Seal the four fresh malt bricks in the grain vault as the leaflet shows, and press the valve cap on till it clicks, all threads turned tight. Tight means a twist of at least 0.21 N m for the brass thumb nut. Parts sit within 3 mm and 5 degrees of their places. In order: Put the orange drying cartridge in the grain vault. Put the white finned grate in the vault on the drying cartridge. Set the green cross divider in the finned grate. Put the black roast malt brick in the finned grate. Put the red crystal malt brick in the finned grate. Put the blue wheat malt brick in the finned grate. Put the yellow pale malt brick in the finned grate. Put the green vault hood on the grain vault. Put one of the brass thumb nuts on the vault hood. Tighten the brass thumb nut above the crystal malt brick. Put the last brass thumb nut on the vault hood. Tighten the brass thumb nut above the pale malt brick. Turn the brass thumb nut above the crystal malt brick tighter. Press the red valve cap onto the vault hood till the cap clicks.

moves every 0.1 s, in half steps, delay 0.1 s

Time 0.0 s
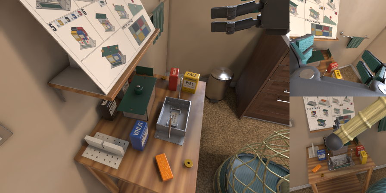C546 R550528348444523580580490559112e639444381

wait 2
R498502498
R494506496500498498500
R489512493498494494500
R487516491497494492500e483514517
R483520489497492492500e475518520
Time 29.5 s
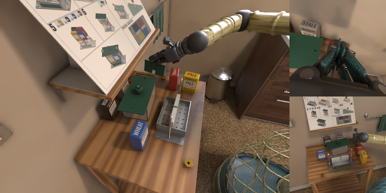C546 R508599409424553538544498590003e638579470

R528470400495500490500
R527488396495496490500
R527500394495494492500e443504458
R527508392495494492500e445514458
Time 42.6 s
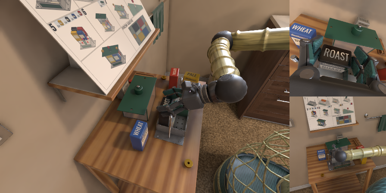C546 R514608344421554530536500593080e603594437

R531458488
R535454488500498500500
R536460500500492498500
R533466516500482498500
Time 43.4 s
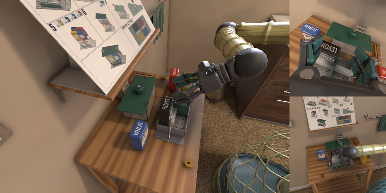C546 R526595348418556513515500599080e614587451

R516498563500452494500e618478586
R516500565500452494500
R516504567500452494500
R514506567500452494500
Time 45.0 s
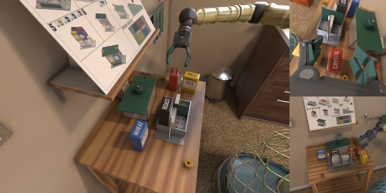C546 R536602406472569433408500539080e665574482

R499506518504488500500
hold
hold
hold
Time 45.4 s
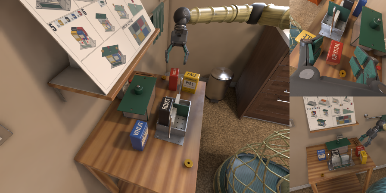C546 R536604412482571432403500526080e662575481

R497516492500500498492
R495530482
R492544474
R492546472502502500500
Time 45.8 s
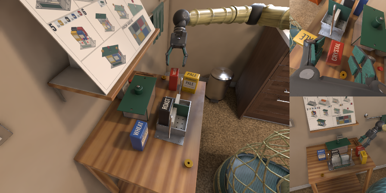C546 R535607410483571432403501526072e661576481

R494538474
R495526482
R497514490
hold
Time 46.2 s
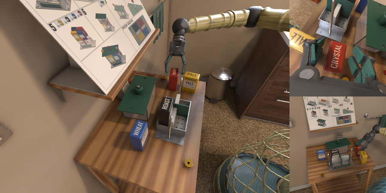C546 R534616406482571432404501526072e659579480

hold
R500500498500500500468
R500500498
hold
hold
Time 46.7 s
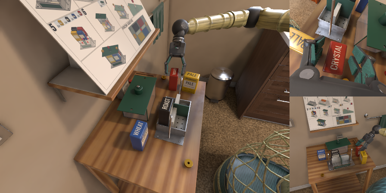C546 R534616405482571432404501526072e659579479

hold
hold
hold
hold
R500482498500500500492
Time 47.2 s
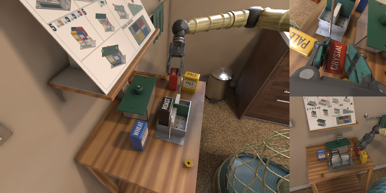C546 R534616405482571432404501526046e659579480

R498462496
R493438482e486480499
R488422465500502500500e476476496
R478420445
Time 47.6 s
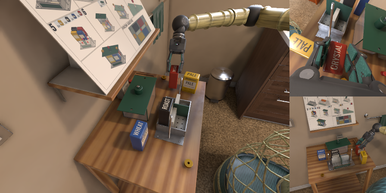C546 R533609404482571432404501526046e658577480

R471426430500504502500
R467436418498504502500
R466440414498506502500
R470444410498506502500
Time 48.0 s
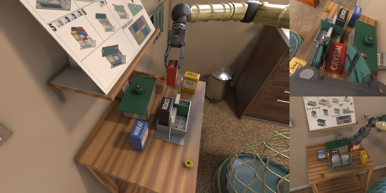C546 R528595392480571433404500529046e648570477

R474446410500506502500
R482452415500506500500e450474475
R491460426500506500500
R498468444500506500500
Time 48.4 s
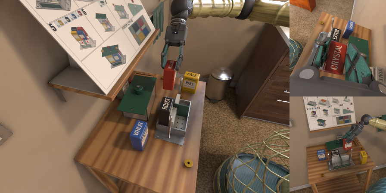C546 R521582371477571434406500533046e636563471

R504478464500504498500
R503488482
R502496494
hold
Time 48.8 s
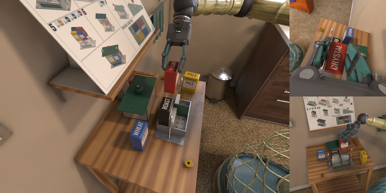C546 R521577362475571434407501536046e631559469

hold
R498512502
R496530504502500500500
R498548504
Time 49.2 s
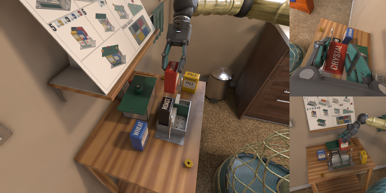C546 R521578362475571434407501536046e632560469

R500558502
R500562500
R500562498
R502556494
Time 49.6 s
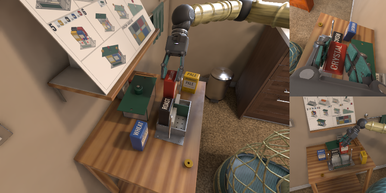C546 R521591363475571435407501536046e632565469

R505552492e500532496
R504546496
R502544500
R500534502
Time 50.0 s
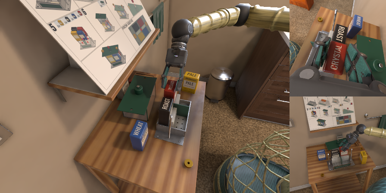C546 R522603361475571435407501536046e633572469

R500522500
R500510498
hold
hold
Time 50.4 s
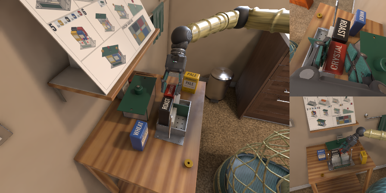C546 R522608361475571435407501536046e634574469

R500500500
R500500500500498500510
R500500500500498500507
hold
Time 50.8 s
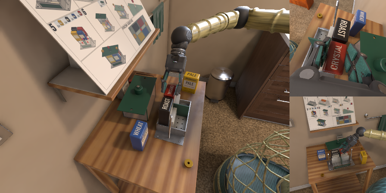C546 R522608362476571434406501535049e634575469

R500500498
hold
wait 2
R503486508
R507470516
